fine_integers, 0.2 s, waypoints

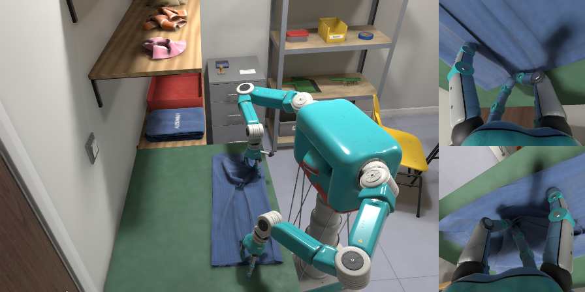R 306 -237 38, 4 0 -100, 99 13 4, 0, tips 0 -10 121, 75 0 122, 0 2 123, -76 0 122. L 501 232 27, 39 -8 -92, -90 15 -40, 0, tips 0 12 121, 76 0 122, 0 -1 123, -75 0 122. Base. Camera 730 919 1112, -18 -78 -61, -97 25 -4
30617,-23722,3776,20476,23450,420,0,0,-993,12082,7519,0,12205,0,223,12304,-7551,0,12166,50053,23205,2705,-18387,21743,-4686,0,0,1152,12093,7556,0,12162,0,-67,12307,-7526,0,12199,0,0,0

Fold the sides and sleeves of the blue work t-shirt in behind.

30593,-23701,3402,20473,23449,418,0,0,1063,10651,7578,0,12226,0,-3005,9130,-7497,0,12168,50028,23227,2415,-18384,21742,-4684,0,0,-865,10717,7565,0,12155,0,3186,9204,-7524,0,12142,-16,0,0
